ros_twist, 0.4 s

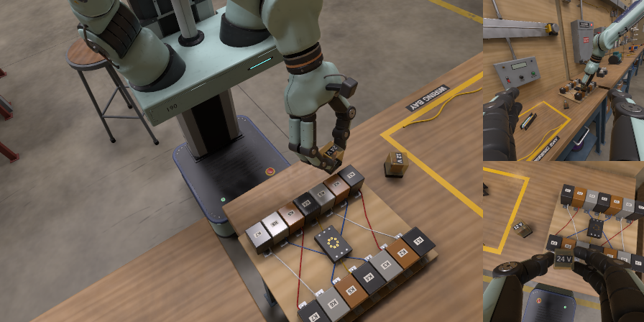R 633 17 1029, 41 7 -91, 17 -98 1, 28, tips 0 -25 175, 15 26 178, -15 25 177. L 436 377 1204, 72 -67 -15, -69 -72 -9, 152, tips 0 92 177, 15 -91 178, -15 -91 178. Camera 881 -257 1513, -55 20 -81, 51 85 -13

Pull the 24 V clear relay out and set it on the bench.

right_twist: {linear: {x: -0.075, y: 0.052, z: -0.131}, angular: {x: -0.01, y: -0.01, z: 0.12}}
right_gripper: {position: 0.013}
right_thumb: {thumb_x: 0.000, thumb_y: 0.000, thumb_z: 0.000}
right_index: {index_x: 0.000, index_y: 0.000, index_z: 0.000}
right_middle: {middle_x: 0.000, middle_y: 0.000, middle_z: 0.000}
left_twist: {linear: {x: 0.000, y: 0.000, z: 0.000}, angular: {x: 0.00, y: 0.00, z: 0.00}}
left_gripper: {position: 0.152}
left_thumb: {thumb_x: 0.000, thumb_y: 0.000, thumb_z: 0.000}
left_index: {index_x: 0.000, index_y: 0.000, index_z: 0.000}
left_middle: {middle_x: 0.000, middle_y: 0.000, middle_z: 0.000}
